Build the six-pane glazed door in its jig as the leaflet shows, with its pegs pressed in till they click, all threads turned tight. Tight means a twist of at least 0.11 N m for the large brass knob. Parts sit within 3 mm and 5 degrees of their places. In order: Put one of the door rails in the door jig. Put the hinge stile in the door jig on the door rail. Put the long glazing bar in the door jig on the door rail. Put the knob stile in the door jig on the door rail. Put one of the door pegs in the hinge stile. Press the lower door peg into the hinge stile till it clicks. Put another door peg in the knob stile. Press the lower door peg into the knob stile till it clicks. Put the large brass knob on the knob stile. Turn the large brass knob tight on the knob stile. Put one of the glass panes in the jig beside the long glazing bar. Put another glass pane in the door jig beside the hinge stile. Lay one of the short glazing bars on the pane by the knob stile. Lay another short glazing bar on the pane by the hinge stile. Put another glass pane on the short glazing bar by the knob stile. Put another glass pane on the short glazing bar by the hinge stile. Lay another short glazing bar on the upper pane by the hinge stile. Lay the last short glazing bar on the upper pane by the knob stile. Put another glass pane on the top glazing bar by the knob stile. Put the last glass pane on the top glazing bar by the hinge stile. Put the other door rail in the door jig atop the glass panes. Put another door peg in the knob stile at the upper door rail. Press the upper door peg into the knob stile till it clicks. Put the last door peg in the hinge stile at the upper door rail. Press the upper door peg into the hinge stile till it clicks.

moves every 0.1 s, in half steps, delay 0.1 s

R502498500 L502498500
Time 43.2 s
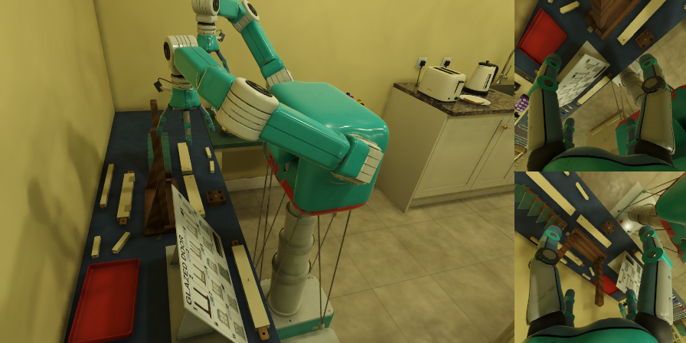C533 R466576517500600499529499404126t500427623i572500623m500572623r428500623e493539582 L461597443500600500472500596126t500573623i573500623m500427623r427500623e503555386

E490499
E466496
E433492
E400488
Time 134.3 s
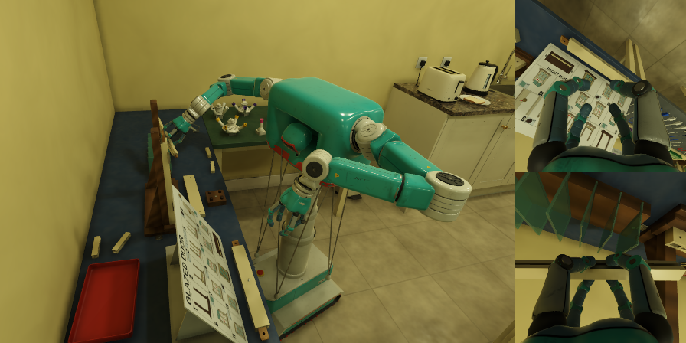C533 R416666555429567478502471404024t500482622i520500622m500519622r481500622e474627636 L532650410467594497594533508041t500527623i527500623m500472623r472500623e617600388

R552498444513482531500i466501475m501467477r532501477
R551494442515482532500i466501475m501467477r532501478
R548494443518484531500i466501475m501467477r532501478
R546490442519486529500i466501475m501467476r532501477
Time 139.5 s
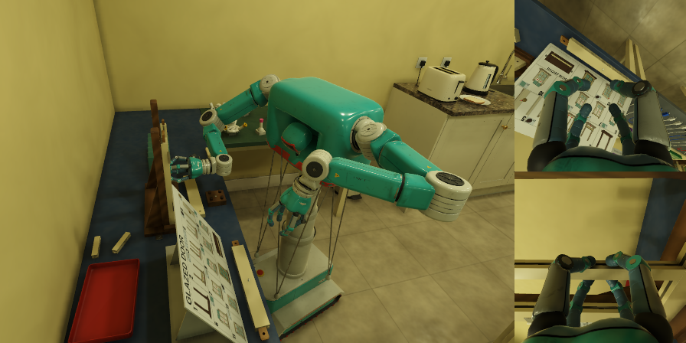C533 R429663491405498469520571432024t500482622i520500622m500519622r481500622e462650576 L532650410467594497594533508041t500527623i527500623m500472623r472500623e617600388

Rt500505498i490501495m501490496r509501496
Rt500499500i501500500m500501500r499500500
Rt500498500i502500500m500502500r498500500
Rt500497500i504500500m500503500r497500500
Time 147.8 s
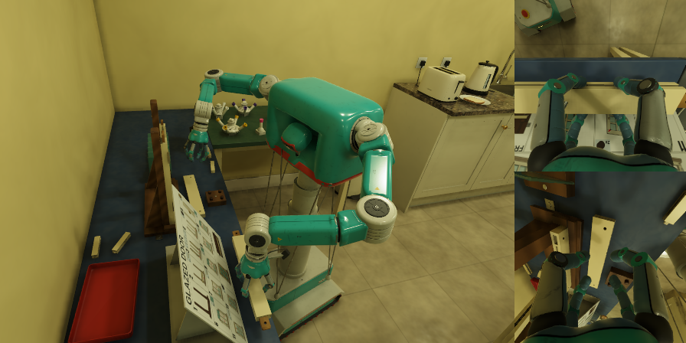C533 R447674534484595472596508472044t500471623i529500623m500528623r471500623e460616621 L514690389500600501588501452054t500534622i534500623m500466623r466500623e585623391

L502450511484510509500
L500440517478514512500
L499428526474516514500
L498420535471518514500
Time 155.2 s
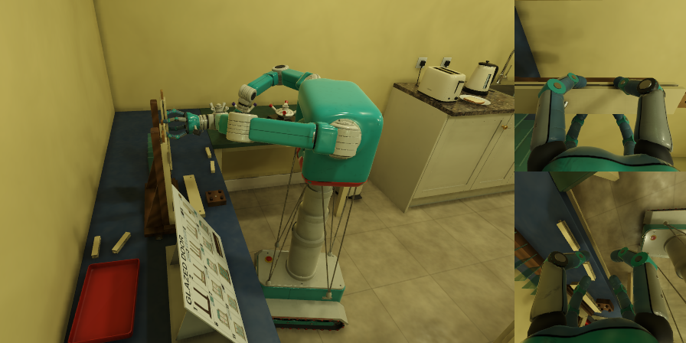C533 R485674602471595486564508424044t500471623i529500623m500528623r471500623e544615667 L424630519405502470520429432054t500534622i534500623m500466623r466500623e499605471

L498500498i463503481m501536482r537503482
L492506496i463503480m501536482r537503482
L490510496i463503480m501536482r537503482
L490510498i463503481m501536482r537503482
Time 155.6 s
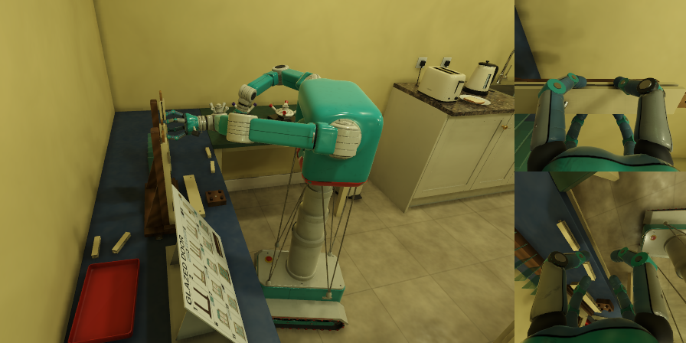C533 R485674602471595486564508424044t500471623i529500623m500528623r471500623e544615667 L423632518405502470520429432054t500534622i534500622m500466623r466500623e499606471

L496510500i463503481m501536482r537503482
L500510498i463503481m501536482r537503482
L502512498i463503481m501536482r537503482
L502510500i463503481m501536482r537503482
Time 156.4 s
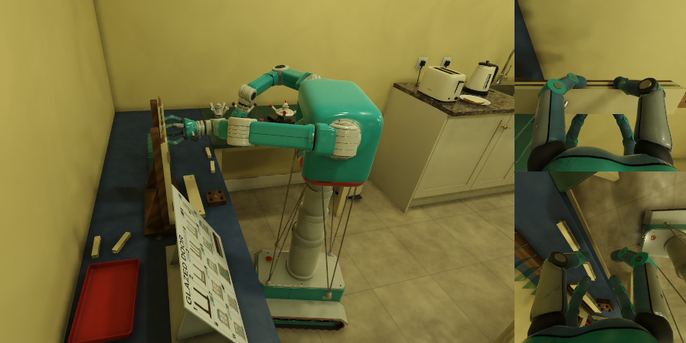C533 R485674602471595486564508424044t500471623i529500623m500528623r471500623e544615667 L422636518405502470520429432054t500534622i534500622m500466623r466500623e499609472

Li463503480m501536482r537503482
Li463503480m501536482r537503482
Li463503480m501536482r537503482
L504494500i463503480m501536482r537503482
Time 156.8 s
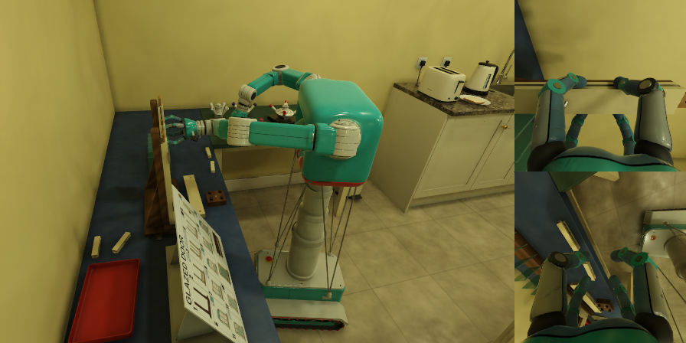C533 R485674602471595486564508424044t500471623i529500623m500528623r471500623e544615667 L422636518405502470520429432054t500534622i534500622m500466623r466500623e499609472

Li463503480m501536482r537503482
Li463503480m501536482r537503482
L502496500i463503480m501536482r537503482
Li463503480m501536482r537503482
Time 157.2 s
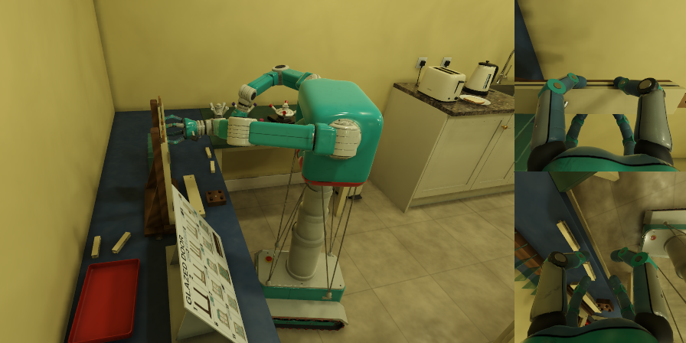C533 R485674602471595486564508424044t500471623i529500623m500528623r471500623e544615667 L422636518405502470520429432054t500534622i534500622m500466623r466500623e499609472

L502500500i463503480m501536482r537503482
L502506500i463503480m501536482r537503482
L502514500i463503480m501536482r537503482
L502516500i463503480m501536482r537503482
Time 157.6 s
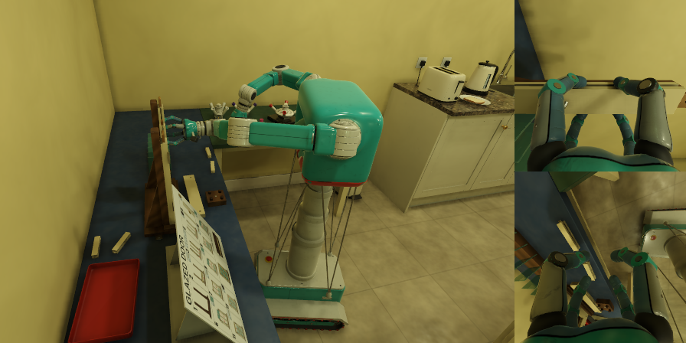C533 R485674602471595486564508424044t500471623i529500623m500528623r471500623e544615667 L422638518405502470520429432054t500534622i534500622m500466623r466500623e499610472

L504518500i463503480m501536482r537503482
L504516500i463503480m501536482r537503482
L502512500i463503480m501536482r537503482
L502504500i463503480m501536482r537503482
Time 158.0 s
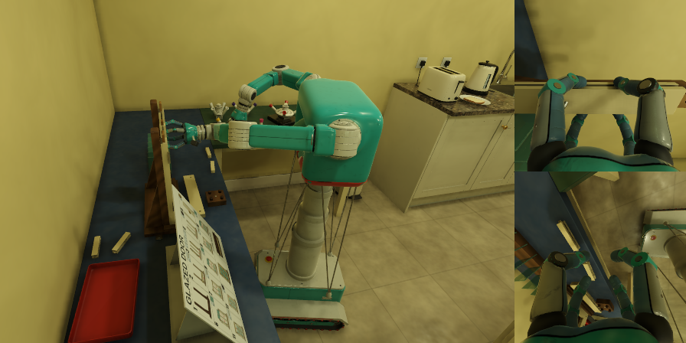C533 R485674602471595486564508424044t500471623i529500623m500528623r471500623e544615667 L422642518405502470520429432054t500534622i534500622m500466623r466500623e500613473

Li463503480m501536482r537503482
Li463503480m501536482r537503482
Li463503480m501536482r537503482
Li463503480m501536482r537503482
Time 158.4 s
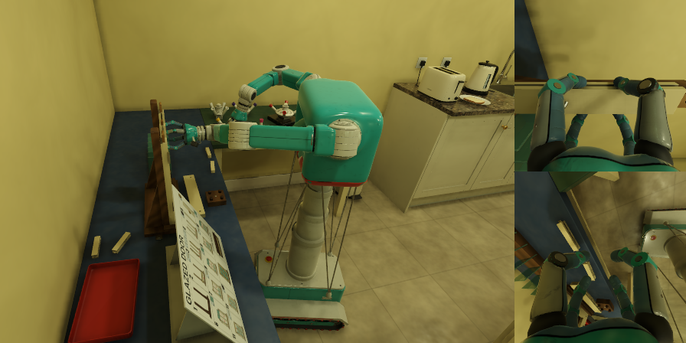C533 R485674602471595486564508424044t500471623i529500623m500528623r471500623e544615667 L422642518405501470520429432054t500534622i534500622m500466623r466500623e500613473

L502498500t500477492i467502485m501532487r532502487
Lt500490497i485501495m500514496r515501496
Lt500501500i501500500m500499500r499500500
Lt500502500i502500500m500498500r498500500
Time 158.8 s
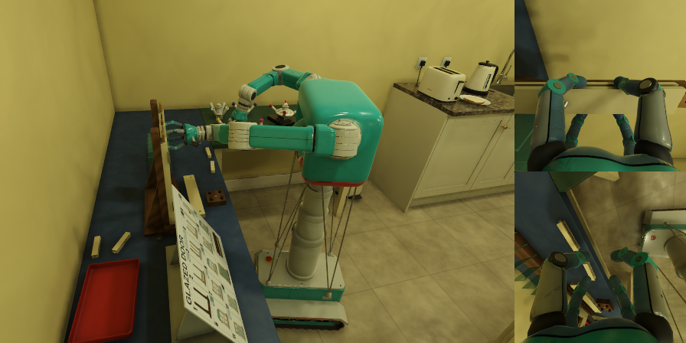C533 R485674602471595486564508424044t500471623i529500623m500528623r471500623e544615667 L422642518405501470520429432056t500535622i535500623m500465623r465500623e500613473

Lt500502500i503500500m500498500r498500500
Lt500503500i503500500m500497500r497500500
Lt500507500i507500500m500493500r493500500
Lt500508500i508500500m500492500r492500500
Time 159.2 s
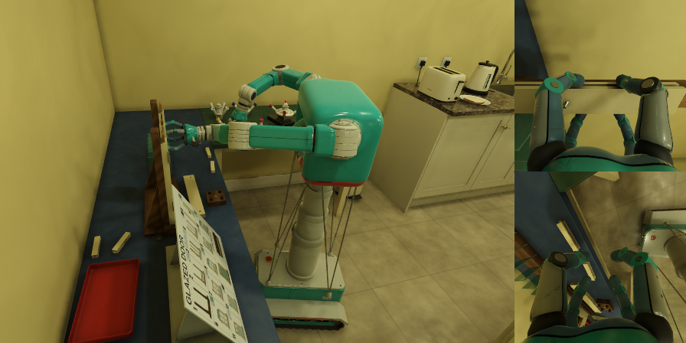C533 R485674602471595486564508424044t500471623i529500623m500528623r471500623e544615667 L422643518405502470520429432065t500539623i539500623m500461623r461500623e500613473

Lt500506500i506500500m500495500r495500500
Lt500502500i502500500m500498500r498500500
hold
L514496504
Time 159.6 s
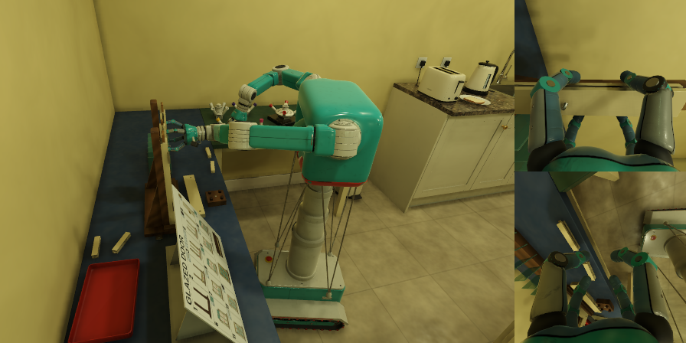C533 R485674602471595486564508424044t500471623i529500623m500528623r471500623e544615667 L422643518405502470520429432075t500545623i544500623m500456623r456500623e500613473

L528496508
L542494512e498492502
L550494514e500486500
L546496512
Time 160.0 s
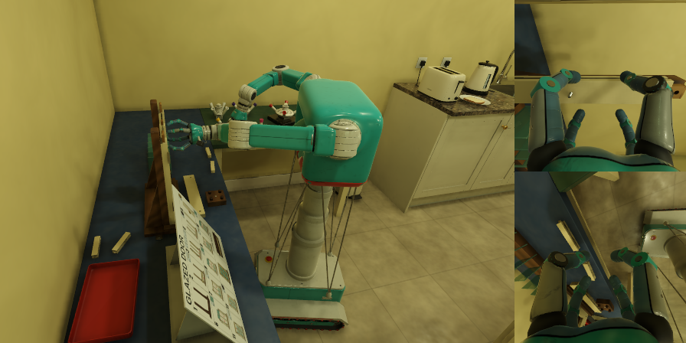C533 R485674602471595486564508424044t500471623i529500623m500528623r471500623e544615667 L430642521404502471519429432075t500545623i544500623m500456623r456500623e500612473

L538496510
L524498508
hold
L504496500
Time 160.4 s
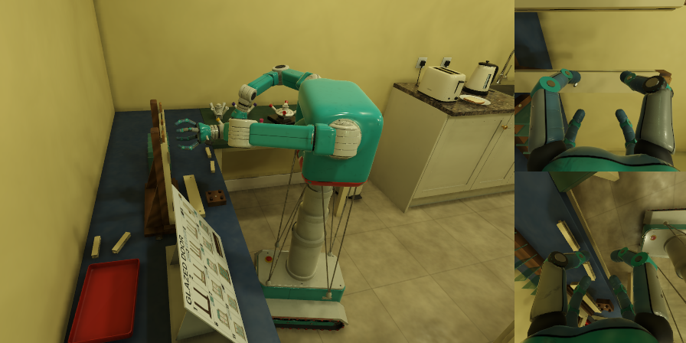C533 R485674602471595486564508424044t500471623i529500623m500528623r471500623e544615667 L435642522404502470520429432075t500545623i544500623m500456623r456500623e500611474

hold
hold
hold
hold
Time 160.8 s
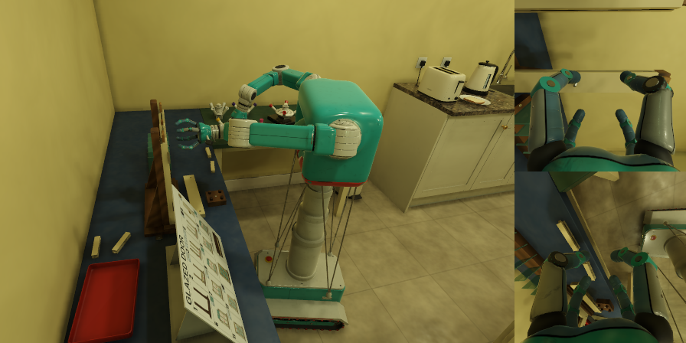C533 R485674602471595486564508424044t500471623i529500623m500528623r471500623e544615667 L435642522405502470520429432075t500545623i544500623m500456623r456500623e500611474

hold
L500498500
hold
hold
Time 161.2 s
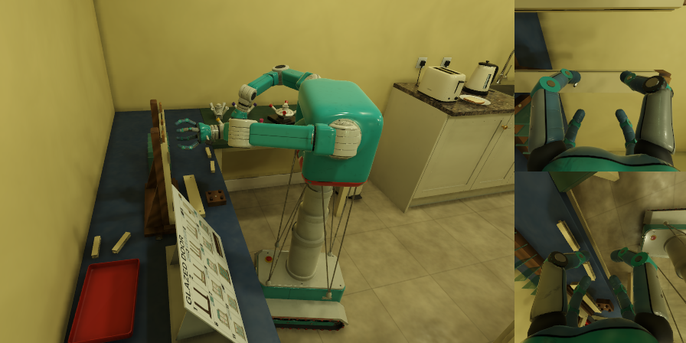C533 R485674602471595486564508424044t500471623i529500623m500528623r471500623e544615667 L435642522405502470520429432075t500545623i544500623m500456623r456500623e500611474

L508500488t500498500i497500500m500503500r503500500
L514504478502502500500t500489500i489500500m500511500r511500500
L514504476512504496500t500488500i488500500m500512500r512500500
L512502482520506492500t500488500i488500500m500512500r512500500
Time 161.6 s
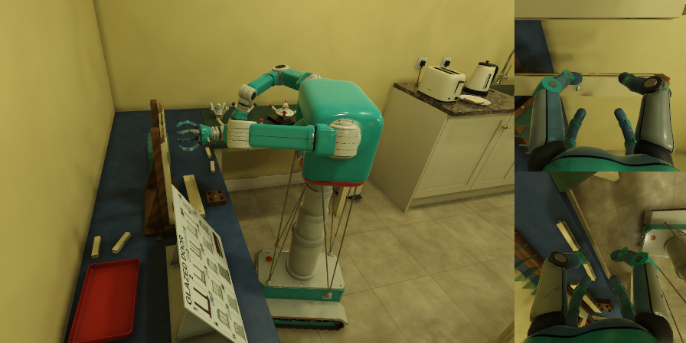C533 R485674602471595486564508424044t500471623i529500623m500528623r471500623e544615667 L437643519404504472518431429060t500537623i537500623m500463623r463500623e499611469

L512502482528510490500t500489500i488500500m500512500r512500500
L512506478532510488500t500489500i489500500m500512500r512500500
L514508474534508486500t500489500i489500500m500512500r512500500
L514506472534508486500t500498500i496500499m500505499r505500499
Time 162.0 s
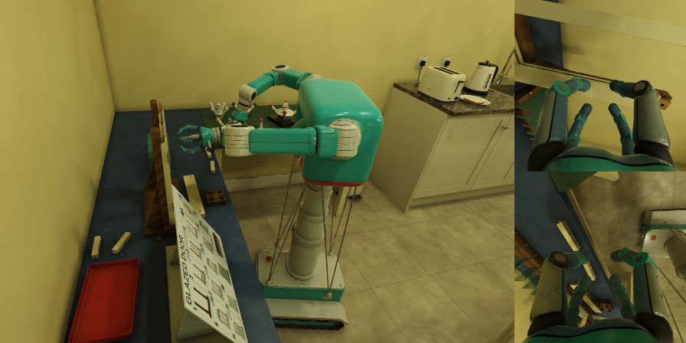C533 R485674602471595486564508424044t500471623i529500623m500528623r471500623e544615667 L439645515404518481507448415034t500523623i524500623m500476623r476500623e498612457

L516508470534506486500t500489496i483500493m500517493r517500493
L516508468534504484500t500498500i497500500m500503500r502500500
L516510468534502484500t500490496i487500495m500514494r514500494e508504442
L518510466534500482500t500502502i504500503m500496503r496500503e512508438
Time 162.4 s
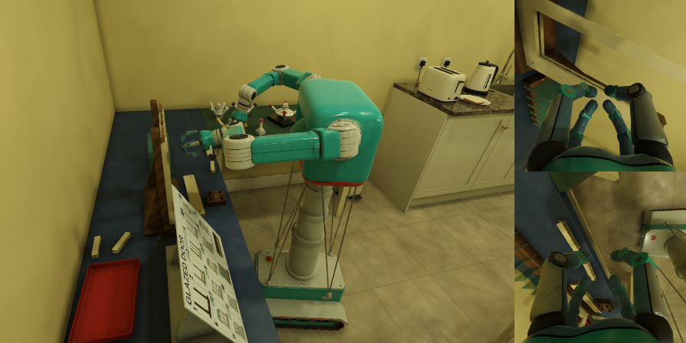C533 R485674602471595486564508424044t500471623i529500623m500528623r471500623e544615667 L443648508406533491500471404018t500517621i515500621m500485621r485500621e499613443

L518512466532498482500t500496499i494500498m500506498r507500498e514510442
L516514464532498482500t500489495i484500492m500515492r515500492
L516514464532496480500t500499500i499500500m500501500r501500500
L518512464532492480500t500505503i508500504m500491504r491500504
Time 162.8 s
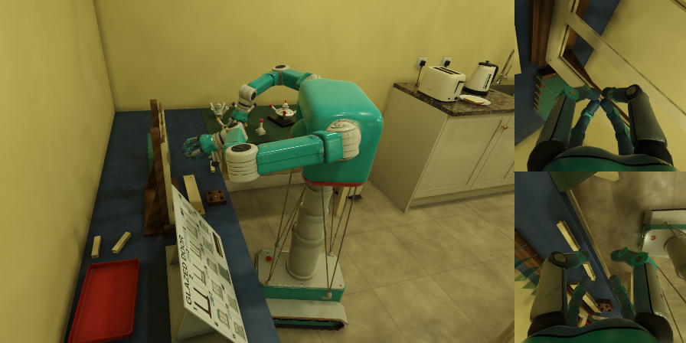C533 R485674602471595486564508424044t500471623i529500623m500528623r471500623e544615667 L446651502411545498498493400004t500510619i507500618m500493618r493500618e502615434

L518512464530490480500
L516514466528490480500
L516514466528488478500
L516514468528486478500
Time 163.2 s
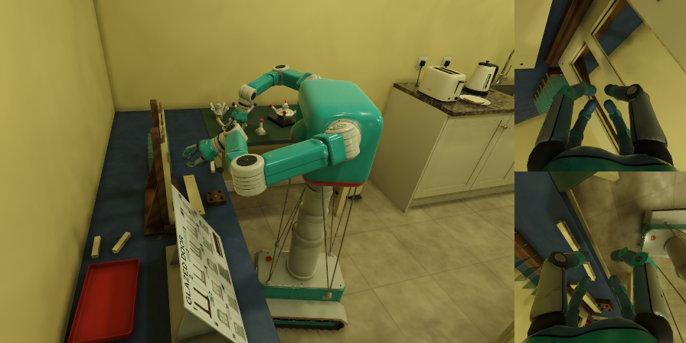C533 R485674602471595486564508424044t500471623i529500623m500528623r471500623e544615667 L450655493420560504508517402022t500518623i518500623m500482623r483500623e508618421

L516514470528484480500
L516516472526482480500
L516514474524480478500
L514514476524480480500
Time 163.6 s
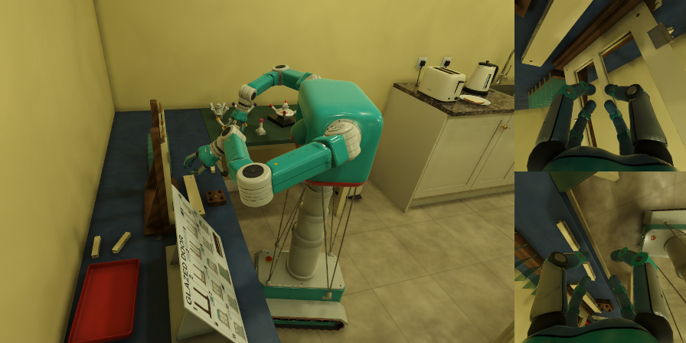C533 R485674602471595486564508424044t500471623i529500623m500528623r471500623e544615667 L453659488428570507522532408022t500518623i518500623m500482623r482500623e511621416

L514514478522478480500
L514514480520476480500
L514514484520474480500
L514514486520474480500e506506494
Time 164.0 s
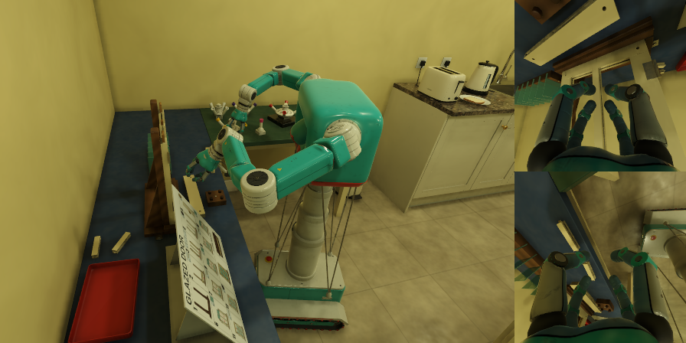C533 R485674602471595486564508424044t500471623i529500623m500528623r471500623e544615667 L456663483439579508543541419022t500518623i518500623m500482623r482500623e514623412

L514514490518474480500
L512512492516472482500
L512512494514470482500
L512512498514470482500
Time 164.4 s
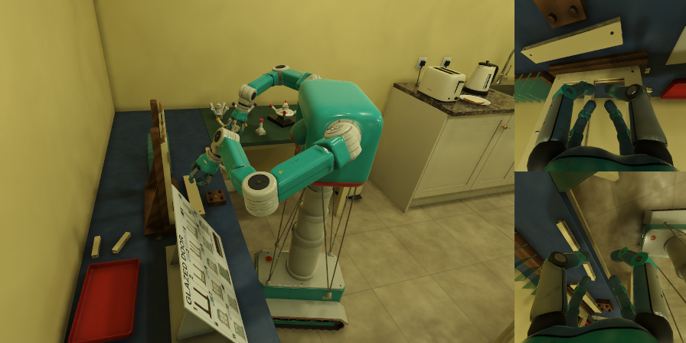C533 R485674602471595486564508424044t500471623i529500623m500528623r471500623e544615667 L459666481449586507564543436022t500518623i518500623m500482623r482500623e515625412

L512512500514470484500
L514514500512468484500
L514512504512468486500
L512512506512468486500
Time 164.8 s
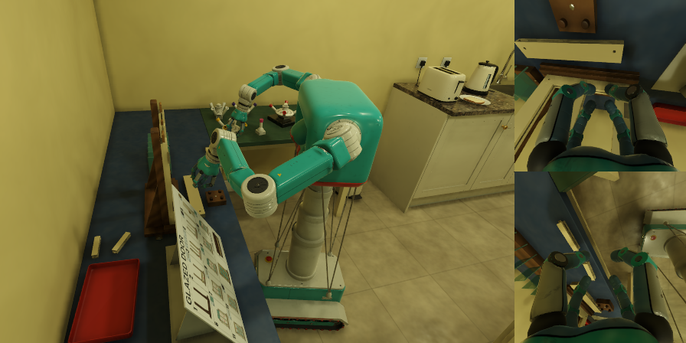C533 R485674602471595486564508424044t500471623i529500623m500528623r471500623e544615667 L461670481459591505582539458022t500518623i518500623m500482623r482500623e515628414

L512512506510466486500
L512512508510466486500
L510510510508466486500
L512512512508466488500
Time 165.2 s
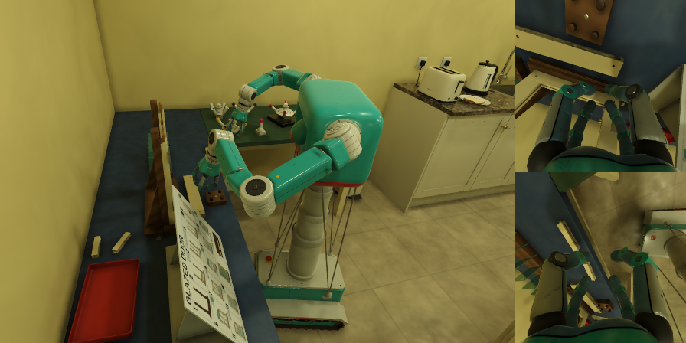C533 R485674602471595486564508424044t500471623i529500623m500528623r471500623e544615667 L464673483469595503594531486022t500518623i518500623m500482623r482500623e513633418

L512512512508466488500
L512512512506466488500
L510510514506464488500
L510510514506464490500
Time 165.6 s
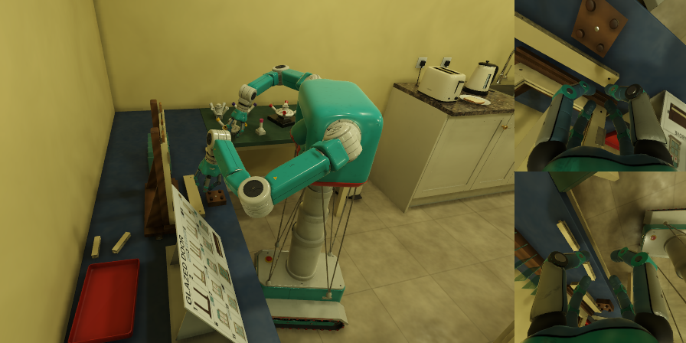C533 R485674602471595486564508424044t500471623i529500623m500528623r471500623e544615667 L466676485477597501597523509022t500518623i518500623m500482623r482500623e513636422

L510510514506464490500e496510518
L510510514506464490500
L510512512504464492500
L510512514504464492500
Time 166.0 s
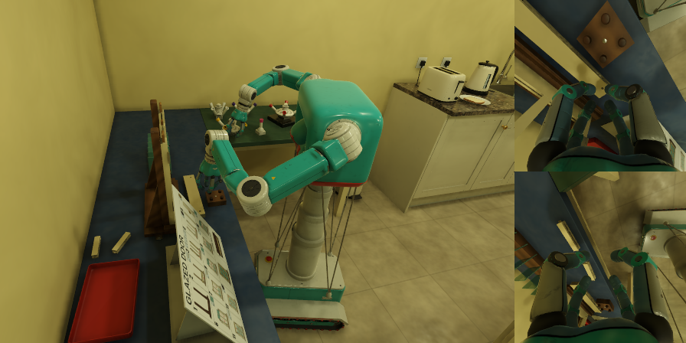C533 R485674602471595486564508424044t500471623i529500623m500528623r471500623e544615667 L468679488484599500592515536022t500518623i518500623m500482623r482500623e512639426

L508512512504464492500
L508512512504464490500
L508512510504464492500
L506512510504464492500
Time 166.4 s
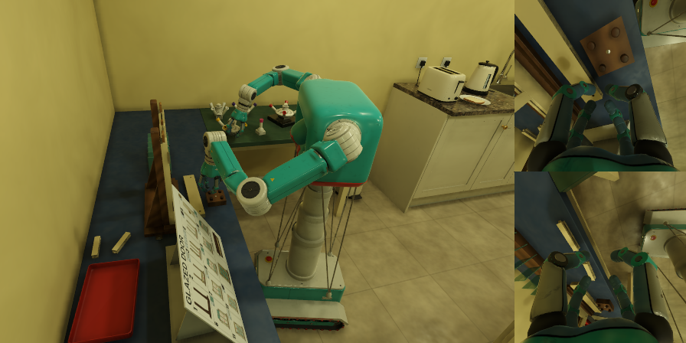C533 R485674602471595486564508424044t500471623i529500623m500528623r471500623e544615667 L470682491491600500580507560022t500518623i518500623m500482623r482500623e512643430

L504512508502464492500e496498508
L504512508502464494500e494490504
L504510504502468494500
L504508502502472494500
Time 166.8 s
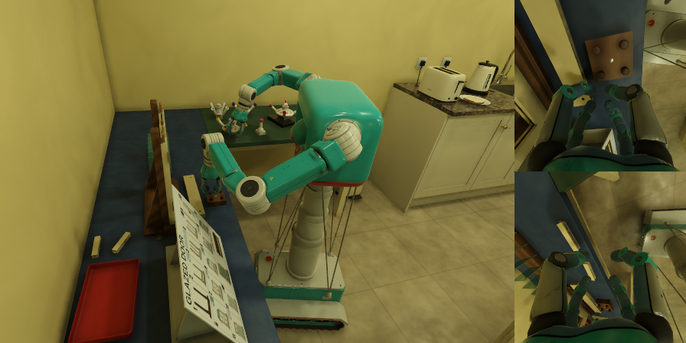C533 R485674602471595486564508424044t500471623i529500623m500528623r471500623e544615667 L471686493497600500559501581022t500518623i518500623m500482623r482500623e512643433

L502506500502478496500
L502504502502484498500
L502502502
L502500500500496500500
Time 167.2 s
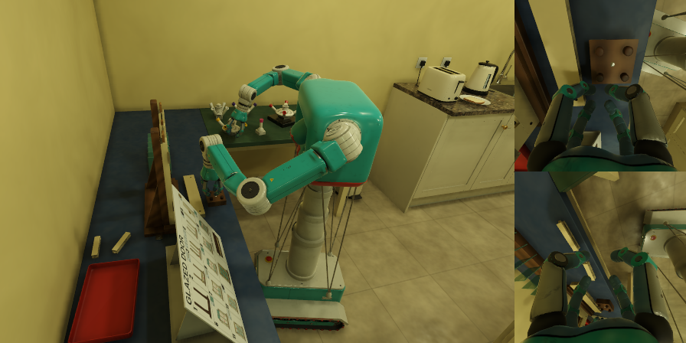C533 R485674602471595486564508424044t500471623i529500623m500528623r471500623e544615667 L471687493500600501549499587022t500518623i518500623m500482623r482500623e512645434

hold
hold
hold
L498506508
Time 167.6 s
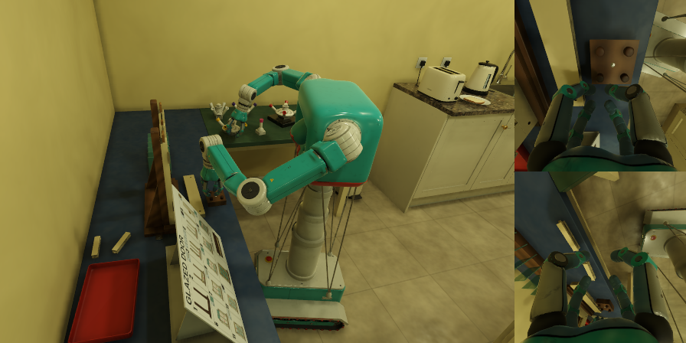C533 R485674602471595486564508424044t500471623i529500623m500528623r471500623e544615667 L471687493500600501548499588022t500518623i518500623m500482623r482500623e512645434

L496518514
L496528514
L498532508
L502530504
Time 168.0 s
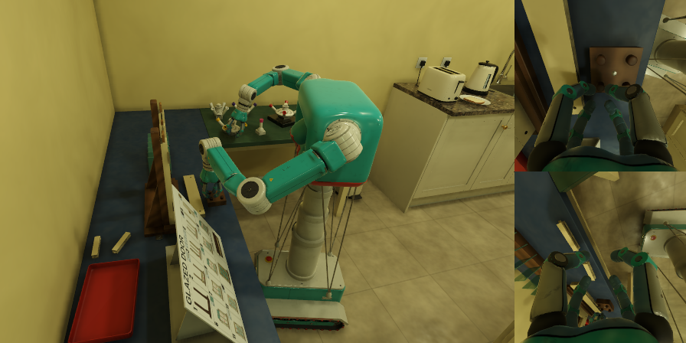C533 R485674602471595486564508424044t500471623i529500623m500528623r471500623e544615667 L470693496500600501548499588022t500518623i518500623m500482623r482500623e513647437

L502526500
L502514500
hold
hold
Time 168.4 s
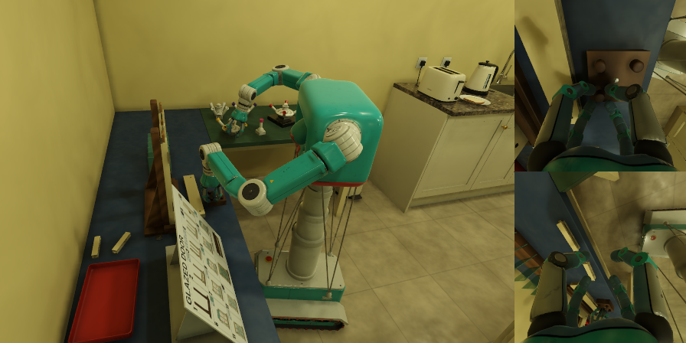C533 R485674602471595486564508424044t500471623i529500623m500528623r471500623e544615667 L470697496500600501548499588022t500518623i518500623m500482623r482500623e513649437

Lt500496500i496500500m500504500r504500500
Lt500495500m500505500r505500500
Lt500495500i495500500
Lt500495500i495500500m500505500r505500500
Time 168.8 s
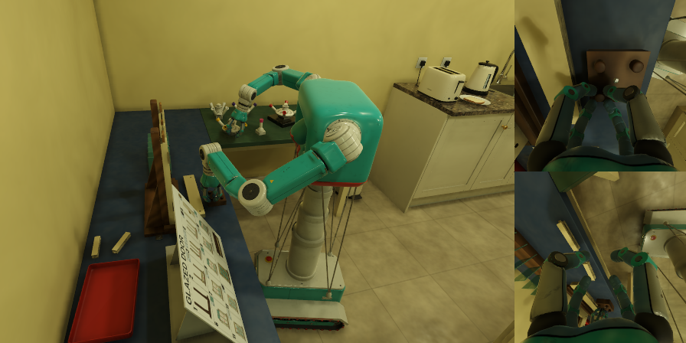C533 R485674602471595486564508424044t500471623i529500623m500528623r471500623e544615667 L470697496500600501548499588014t500514623i515500623m500485623r486500623e513649437

Lt500495500i495500500m500505500r505500500
L500498500t500495500i495500500m500505500r505500500
Lt500500499i500500499m500500499r506500500
Lt500496497i494500497m500506497r505500497
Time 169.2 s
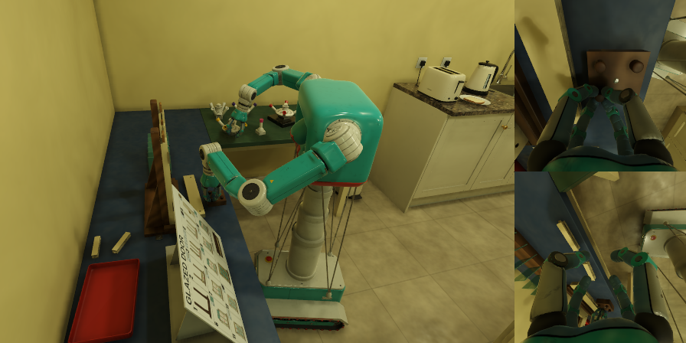C533 R485674602471595486564508424044t500471623i529500623m500528623r471500623e544615667 L470697496500600501548499588010t500511624i513500624m500488624r488500624e513649437

Lt500492495i489500494m500511494r510500494
Lt500489494i484500492m500515492r513500491
L502494500t500492497i489500495m500510495r509500495
L502480500i490500495
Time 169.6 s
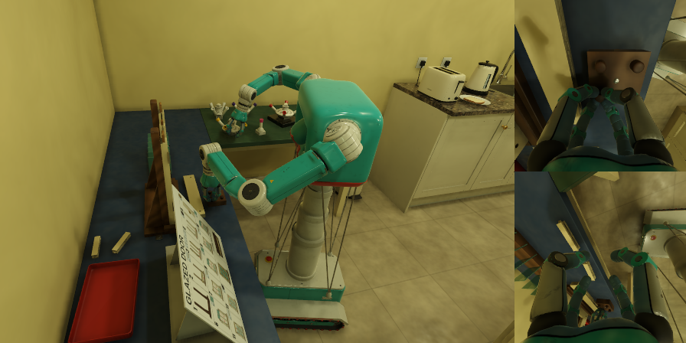C533 R485674602471595486564508424044t500471623i529500623m500528623r471500623e544615667 L470697496500600501548499588008t500511623i512500623m500489623r490500623e513649437

L500464500t500493497
L500456500
L502458500
L502474500
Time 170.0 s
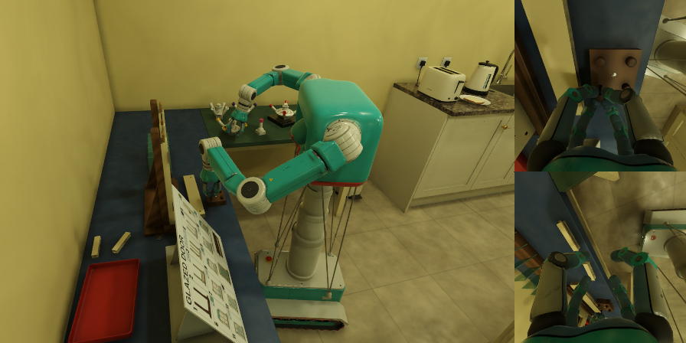C533 R485674602471595486564508424044t500471623i529500623m500528623r471500623e544615667 L470689496499600501548499588008t500511624i512500623m500489623r489500623e512646437

hold
hold
L502490498500500506500
L502480498498502512500
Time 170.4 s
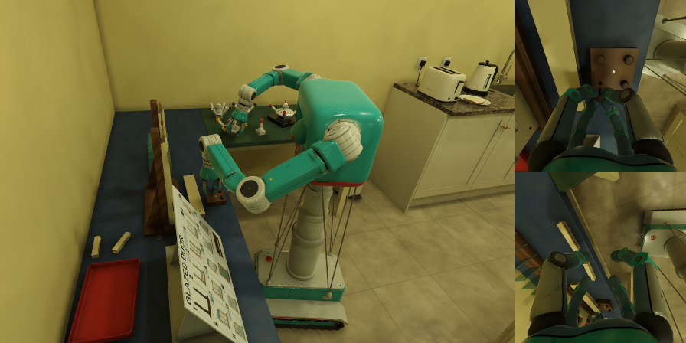C533 R485674602471595486564508424044t500471623i529500623m500528623r471500623e544615667 L470688496498600501548500588008t500511624i512500623m500489623r489500623e512646436

L502476492498502518500
L498474484496504526500
L492476476496504532500e508490462
L488478470494502534500e510490458
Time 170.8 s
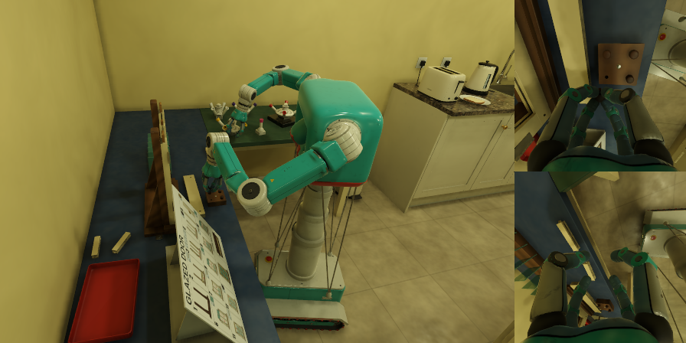C533 R485674602471595486564508424044t500471623i529500623m500528623r471500623e544615667 L469683493483599499549509587008t500511624i512500623m500489623r489500623e513645433

L486482466494500534500e514494460
L484486464494500536500e518498462
L482490464492500536500e518498464
L482496464492500534500
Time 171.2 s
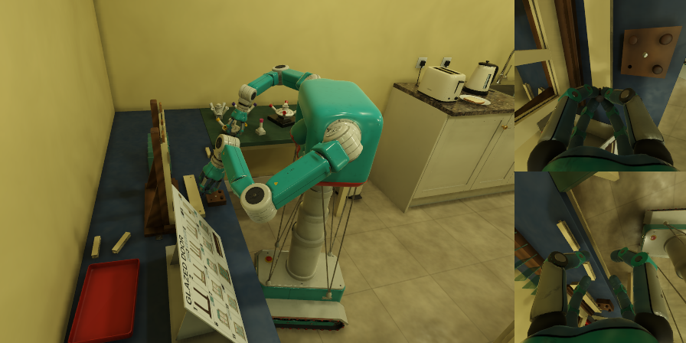C533 R485674602471595486564508424044t500471623i529500623m500528623r471500623e544615667 L465680486458591495545525586008t500511624i512500623m500489623r489500623e515643424

L482500464492498534500
L482504464490498536500
L484510466490498536500
L486514468490498534500
